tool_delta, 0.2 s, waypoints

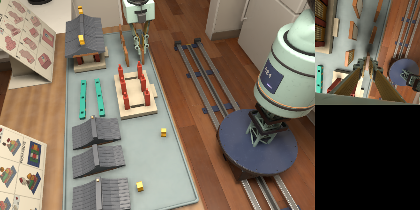R -80 689 936, 0 100 0, 96 0 29, 11. Camera 771, 0 76 65, 100 0 0

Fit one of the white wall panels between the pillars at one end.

R500500499500500500489
